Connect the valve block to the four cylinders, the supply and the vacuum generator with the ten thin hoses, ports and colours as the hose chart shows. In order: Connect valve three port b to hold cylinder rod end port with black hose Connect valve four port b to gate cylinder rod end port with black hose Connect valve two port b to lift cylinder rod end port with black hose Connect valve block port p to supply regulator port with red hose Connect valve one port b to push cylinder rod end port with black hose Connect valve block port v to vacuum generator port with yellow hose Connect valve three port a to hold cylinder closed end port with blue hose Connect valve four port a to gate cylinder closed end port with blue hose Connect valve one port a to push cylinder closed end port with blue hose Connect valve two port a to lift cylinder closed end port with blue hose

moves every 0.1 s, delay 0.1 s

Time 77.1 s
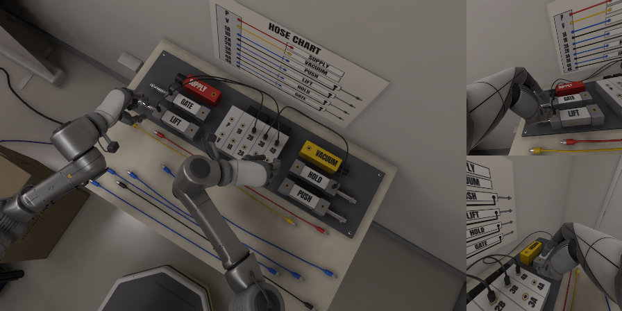C578 R525737299543580542589470466010t516532634i516569635m507547580r489543572e514718207 L438737336541589518474530408010t516468634i517431636m507453580r489457571e347741257

R513496484492503495500e483520495 L503495493511507507500
R514497483492503495500e485517495 L504495493511506507500
R516497483492503495500e487514495 L504495492512505508500
R517498480491504496500e488514495 L504496491511502509500
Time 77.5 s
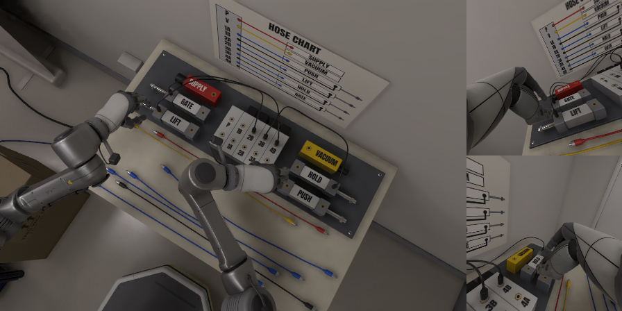C578 R531735292550581530585459467010t516532634i516569635m507547580r489543572e509726204 L439735334533590529460542418010t516468634i517431636m507453580r489457571e344739258

R519498475489504499500e488515494 L505498489510498510500
R520500473488503502500e491514492 L505500488509495512500
R520502472488501503500e498512489 L505501489507494512500
R518503474488498503500e505510487 L505502490506494512500
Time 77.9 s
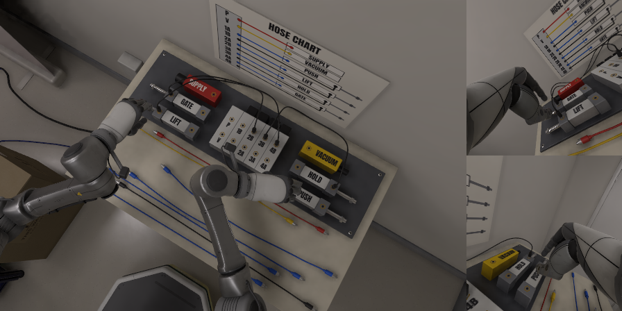C578 R540735280551585512584454472010t516532634i516569635m507547580r489543572e505734199 L440735330516588545454547425010t516468634i517431636m507453580r489457571e348740258

R516503478489495503500 L504503491505494511500
R514504480490493503500 L503504492504495509500
R512505482490492503500 L503505493503496508500
R511504484490491503500 L503505494502496508500
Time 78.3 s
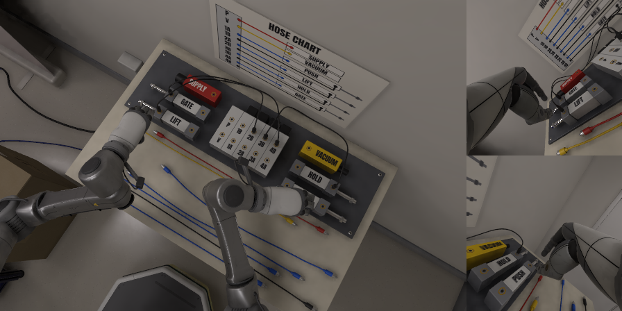C578 R546736272547588503588454485010t516532634i516569635m507547580r489543572e509737194 L441736327500586552453546424010t516468634i517431636m507453580r489457571e352741259

R510505486490491503500 L503506495501496508500
R509506487490490503500e506507487 L503506495501497508500
R509506487491490502500e500510487 L502506495501497507500
R507506488491490502500e497511488 L501505495501497506500
